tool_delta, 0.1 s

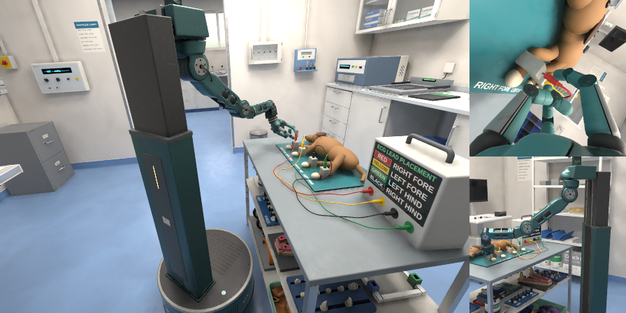R 320 438 1181, 66 43 -62, 27 -90 -35, 30, tips 0 29 105, 17 10 152, -18 10 153. Base. Camera 518, -2 42 91, 100 5 0

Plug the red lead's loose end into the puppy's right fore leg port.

R501510500506500496499t500500500i500499500m501500500 B500500500
